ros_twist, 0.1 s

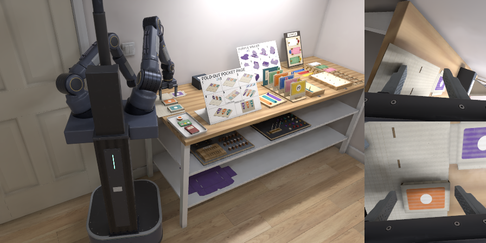R 407 -339 42, 0 -1 -100, 33 -94 1, 104. L 478 -228 41, 56 -52 -64, 47 -44 77, 64. Base. Camera -1334 -166 945, 83 -13 -53, -14 -99 2

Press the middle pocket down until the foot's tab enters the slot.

right_twist: {linear: {x: 0.091, y: -0.092, z: 0.016}, angular: {x: 0.06, y: 0.20, z: -0.87}}
right_gripper: {position: 0.078}
left_twist: {linear: {x: 0.000, y: 0.000, z: 0.000}, angular: {x: 0.00, y: 0.00, z: 0.00}}
left_gripper: {position: 0.065}
cmd_vel: {linear: {x: 0.000, y: 0.000}, angular: {z: 0.00}}
